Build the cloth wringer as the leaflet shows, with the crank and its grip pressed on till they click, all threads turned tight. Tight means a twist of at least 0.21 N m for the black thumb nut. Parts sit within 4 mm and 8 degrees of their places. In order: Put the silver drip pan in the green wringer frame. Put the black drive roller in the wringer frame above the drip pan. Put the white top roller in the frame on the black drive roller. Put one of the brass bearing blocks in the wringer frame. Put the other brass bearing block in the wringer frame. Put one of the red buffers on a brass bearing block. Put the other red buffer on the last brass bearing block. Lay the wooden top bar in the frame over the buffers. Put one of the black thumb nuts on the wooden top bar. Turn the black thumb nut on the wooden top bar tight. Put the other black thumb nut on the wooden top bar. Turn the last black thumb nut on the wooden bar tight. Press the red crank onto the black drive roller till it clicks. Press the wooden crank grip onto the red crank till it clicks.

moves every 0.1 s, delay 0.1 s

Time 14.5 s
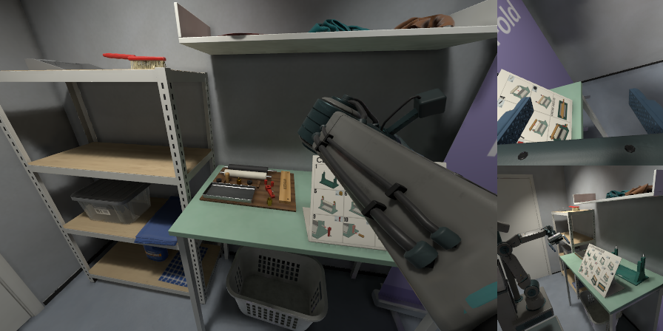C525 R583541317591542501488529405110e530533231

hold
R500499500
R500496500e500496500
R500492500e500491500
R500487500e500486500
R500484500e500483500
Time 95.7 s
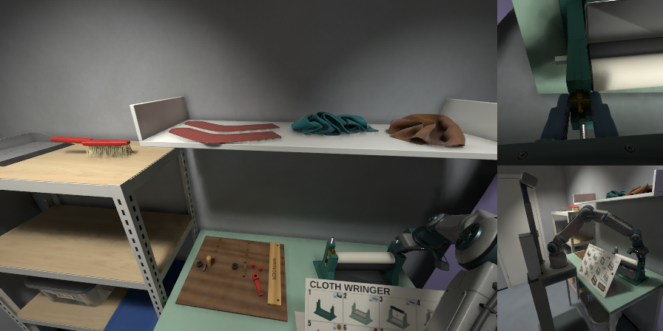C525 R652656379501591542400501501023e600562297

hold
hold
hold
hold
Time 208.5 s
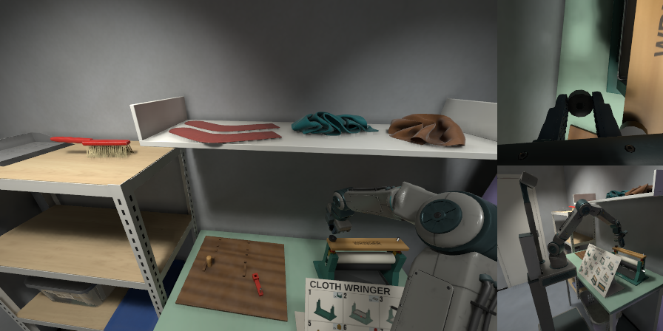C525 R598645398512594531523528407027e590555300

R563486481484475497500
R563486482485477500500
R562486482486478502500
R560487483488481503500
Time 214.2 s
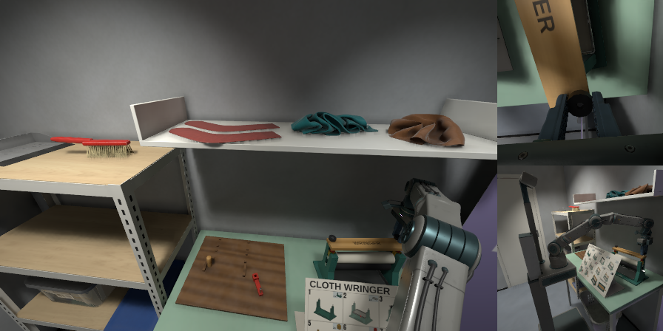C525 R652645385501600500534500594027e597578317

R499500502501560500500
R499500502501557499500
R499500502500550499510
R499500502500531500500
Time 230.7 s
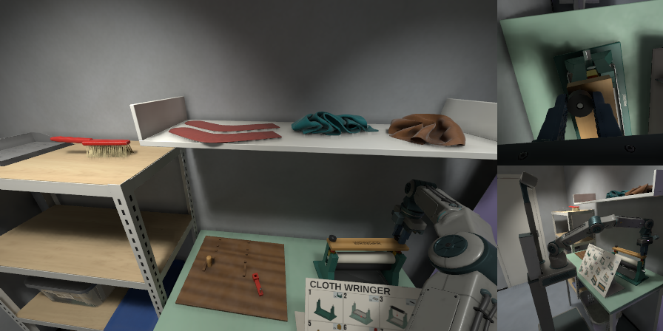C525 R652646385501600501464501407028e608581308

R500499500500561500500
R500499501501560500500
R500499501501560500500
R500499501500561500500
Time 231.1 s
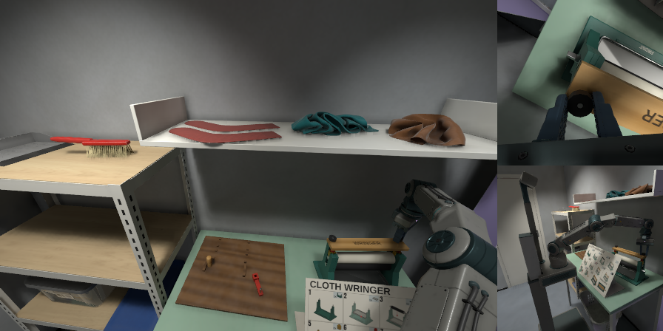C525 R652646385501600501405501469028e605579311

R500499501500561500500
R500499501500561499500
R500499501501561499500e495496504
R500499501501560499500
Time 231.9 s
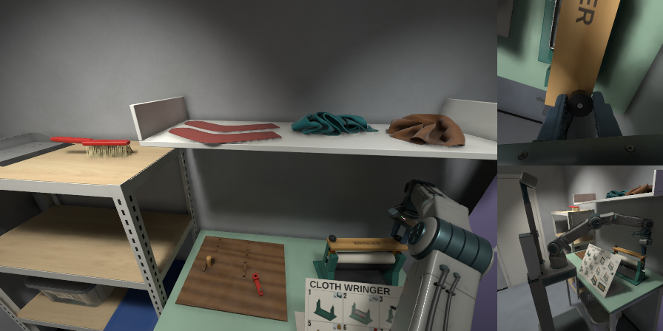C525 R652646385501600500491500600028e598577316

R499499502501560500500
R499499502501561500500
R500499502501560500500
R500499502501557500500
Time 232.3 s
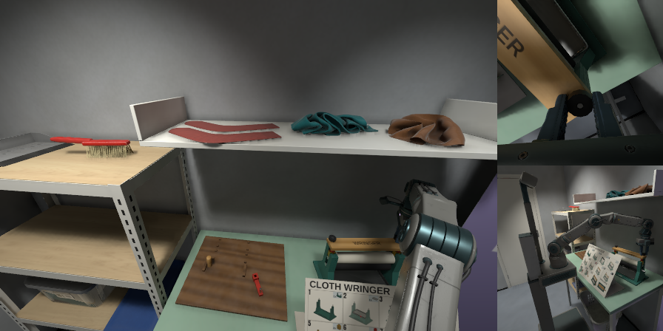C525 R652646385501600500572499570028e595577319

R500499502501550499510
R499499502501531499500e499498501
R499500501500511500500
hold
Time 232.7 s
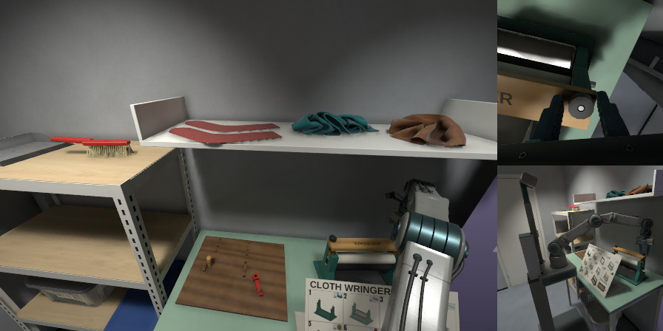C525 R652646385501600501596499529038e594577319

R501501499500496500500
R500501499500479500500
R500500499500459500500
R500500500499447500500
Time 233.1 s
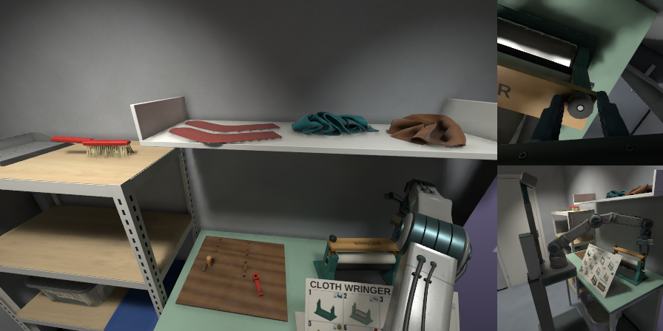C525 R652646385501600501583499556038e595577318

R500500500499442500500
R500500500500440500500
R500500499500439500500
R500499500499439500500
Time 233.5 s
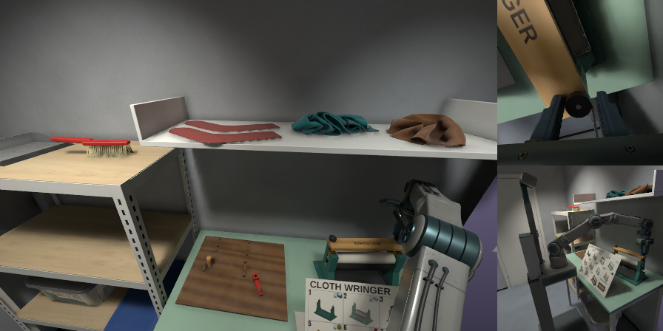C525 R652646385501600501510499599038e598577316

R500500500499439500500
R500500500500440500500
R500500499500440500500
R500500500499439500500e509504493
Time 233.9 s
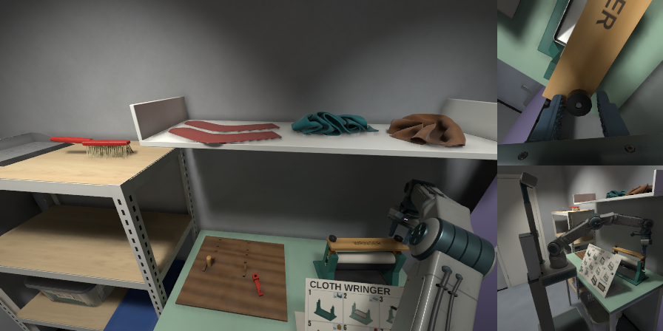C525 R652646385501600501429500570038e600577314

R500501500499439500500
R500500499500440500500
R500499499500440500500
R500499499499439500500
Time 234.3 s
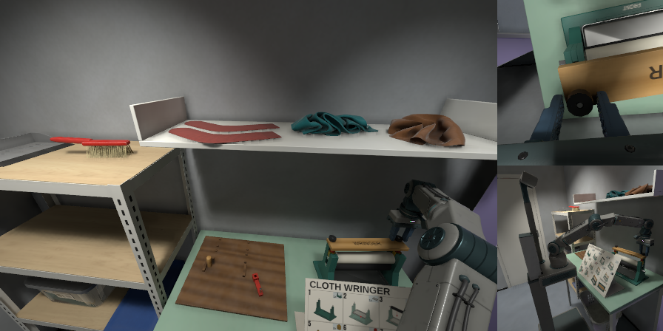C525 R652646385501600501401501489038e604579311

R500501500499439500500
R500501500500439500500
R500499500500440500500e509506493
R500499500500440500500
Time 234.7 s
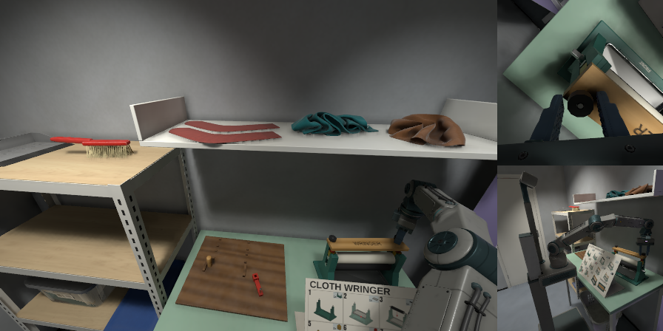C525 R652646385501600501447501415038e607581309

R501500500500439500500
R500501500500439500500
R500500500500440499500
R500500500500443499500
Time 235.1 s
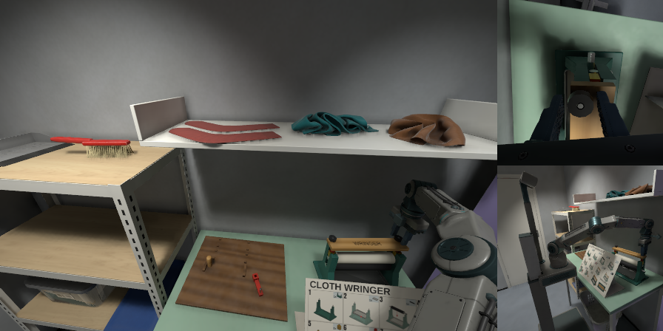C525 R652646385501600501533500406038e610583307

R500500500499450500482
R500500500499470500500
R500500500500489500500
hold
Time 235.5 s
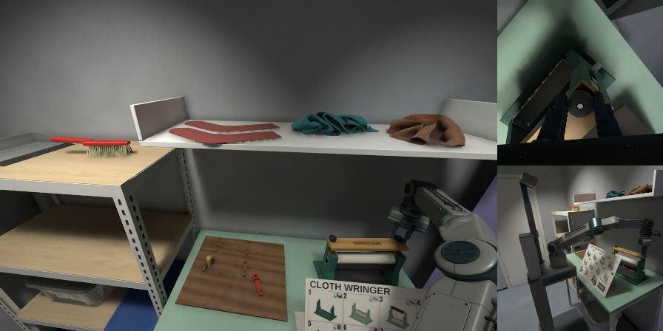C525 R652646385501600500573499431028e611584307

R500500500500504500500
R500500500500523500500
R500500500501544500500e498497500
R500500500501555500500
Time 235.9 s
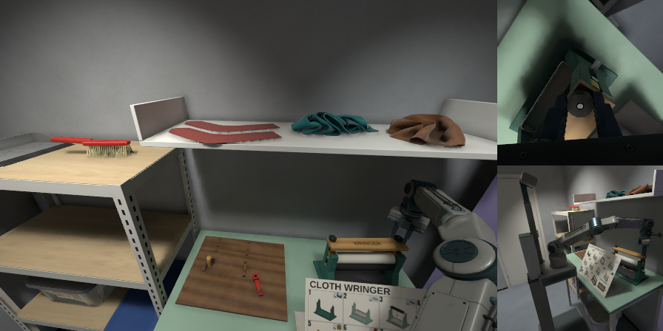C525 R652646385501600500547500412028e610583307

R500500500501556500500
R500500500501556500500
R500500500501557500500
R499500500501557500500
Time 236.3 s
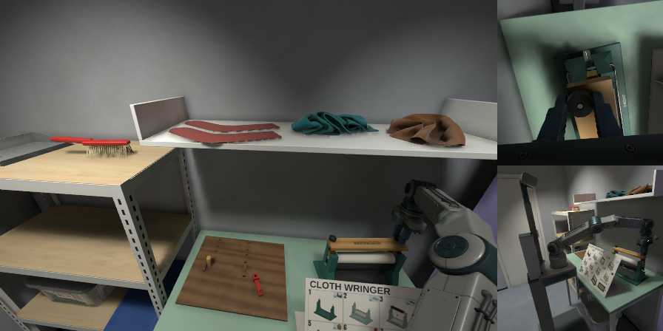C525 R652646385501600501466501406028e608581309

R499500501501556500500
R499500501501556500500e496497503
R499500501500556500500
R500500501501556500500
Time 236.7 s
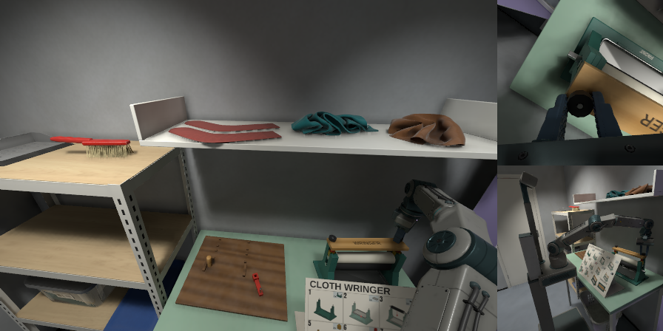C525 R652646385501600500408501461028e605580311

R500500501501557500500
R500500501500557500500
R500500502500556500500
R500500502500556499500
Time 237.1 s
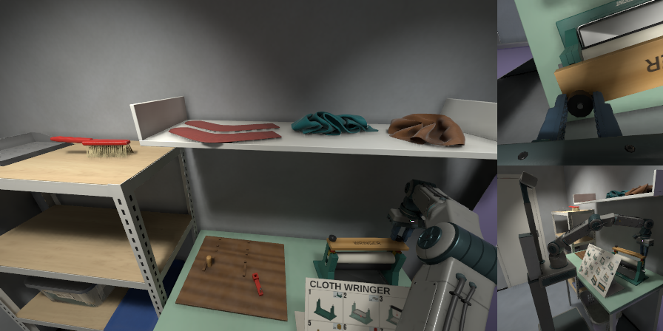C525 R652646385501600500409501543028e602578313

R500500502501557499500
R500500502501557499500
R500500502501556500500e495498504
R500500502501556500500
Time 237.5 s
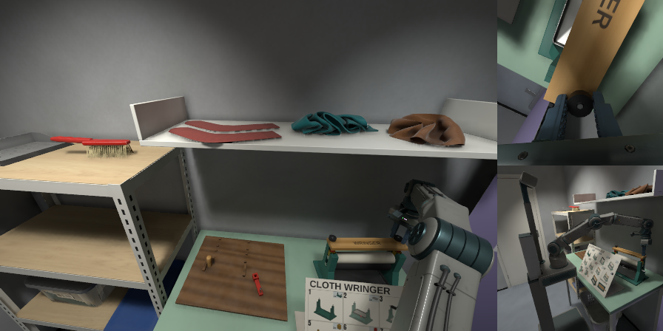C525 R652646385501600500471500596028e599577315

R500500502501556500500
R500500502501557499500
R500500502501557499500
R500500502501556500500
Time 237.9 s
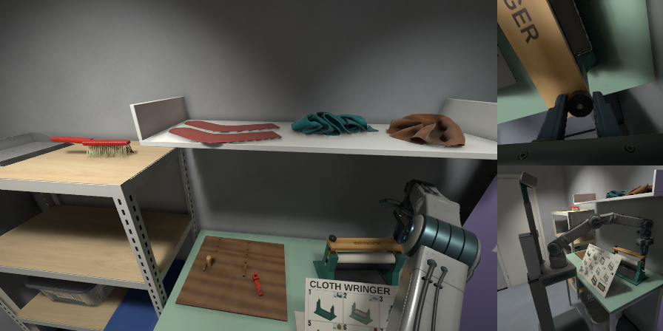C525 R652646385501600500552499586028e596577318

R500500502501556500500
R500500502501556499500e495498503
R500500502501555499500
R500500501501550499500
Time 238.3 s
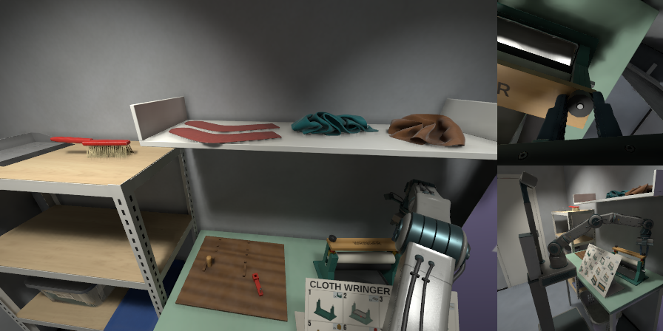C525 R652647385501600500598499521028e594578320

R499500501501542499500
R499500501501526499500
R499500500500510500500
hold
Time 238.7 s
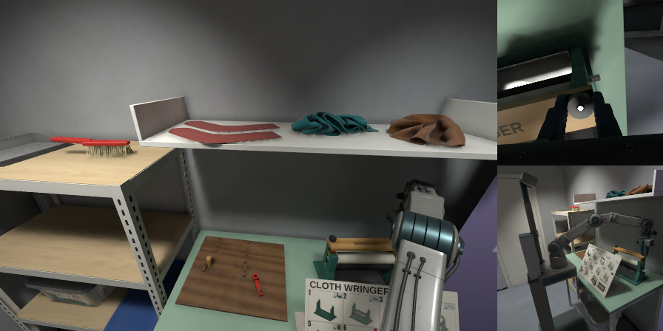C525 R652646385502600501598499481027e592577321

R499500500500500501490
hold
hold
hold
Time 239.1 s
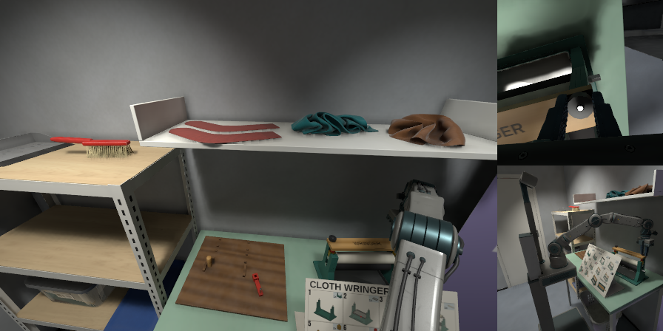C525 R652646385501600501598499481027e592577321

R499500499500499500510
hold
R499499500500498500500
R500499500499483500500
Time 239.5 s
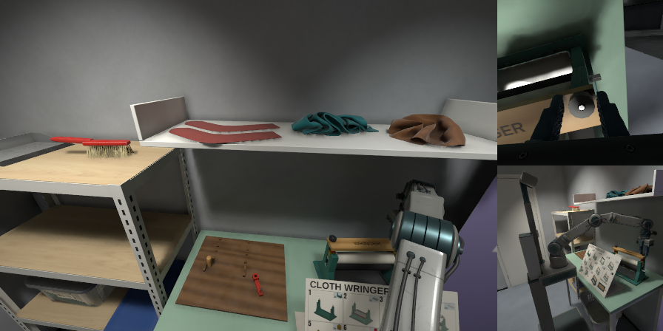C525 R652646385501600501598499482037e592577321

R500500500499465500500
R500500500500455501500
R501500499500453501500
R501500499500453500500
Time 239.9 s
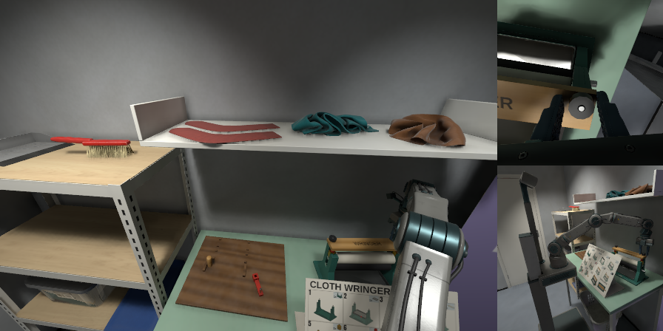C525 R652646385501600501592499540037e594577319

R500500500500455500463
R500499500500470500500
R500500500500488500500
hold
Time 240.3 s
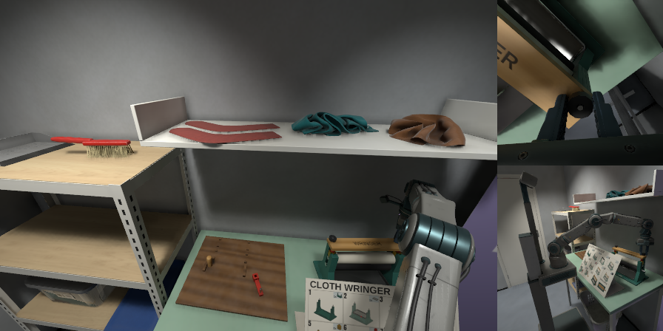C525 R652646385501600501565499576028e596577318

R501500501500501500500
R501500501500510500500
R501500501500521499500
R501500501500527499500
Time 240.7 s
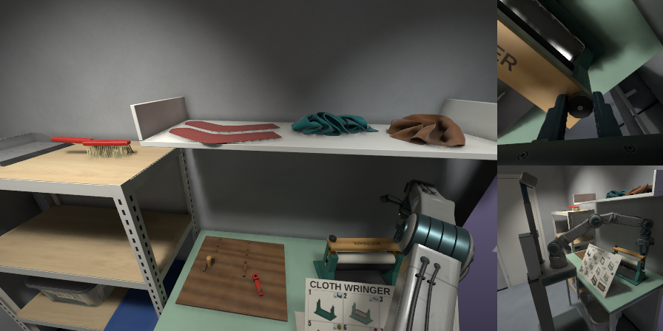C525 R652646385501600500575499566028e595577319

R500500501500529500500
R500500501501529500500
R500500500501527500500
R500500500500518500500
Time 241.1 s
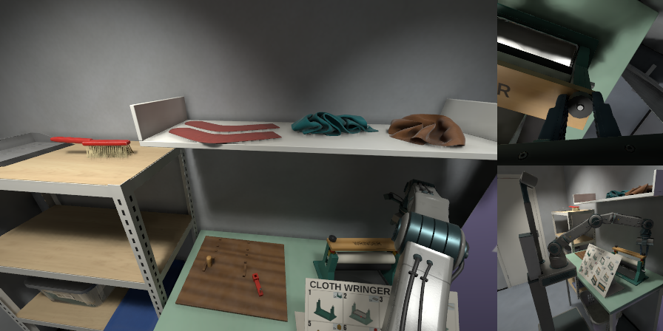C525 R652646385501600501595499532026e594577320

hold
hold
hold
hold
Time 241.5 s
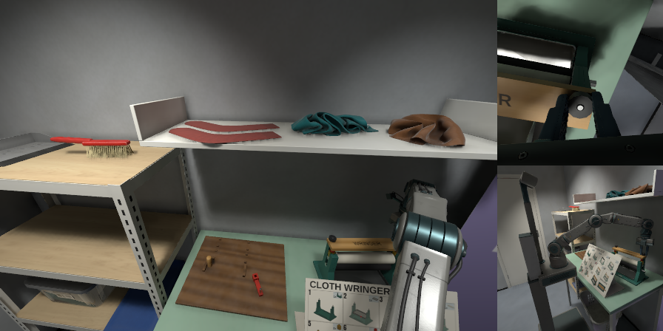C525 R652646385501600500596499527026e594577320

hold
R499500501
hold
hold
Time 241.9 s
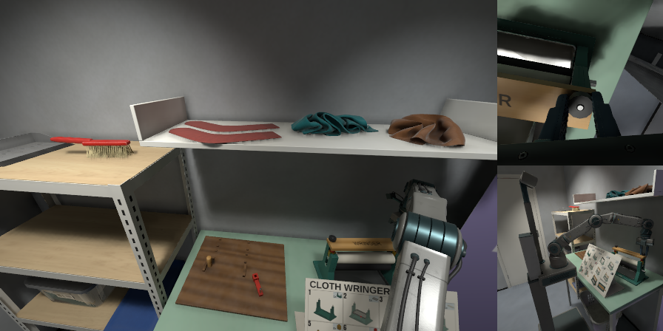C525 R652646385501600500596499526026e593577320

hold
hold
hold
hold
